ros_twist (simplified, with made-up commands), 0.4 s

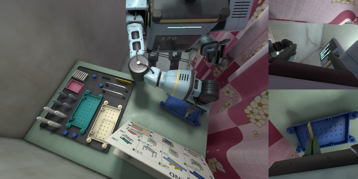R 506 54 62, 1 -1 -100, -54 -84 0, 3. L 252 223 224, 55 -24 80, -81 9 58, 110. Base. Camera 741 -231 741, -46 -4 -89, -2 100 -3

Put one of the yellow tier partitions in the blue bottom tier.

right_twist: {linear: {x: -0.006, y: 0.003, z: -0.020}, angular: {x: 0.00, y: 0.00, z: 0.00}}
right_gripper: {position: 0.000}
left_twist: {linear: {x: 0.000, y: 0.000, z: 0.000}, angular: {x: 0.00, y: 0.00, z: 0.00}}
left_gripper: {position: 0.110}
cmd_vel: {linear: {x: 0.000, y: 0.000}, angular: {z: 0.000}}
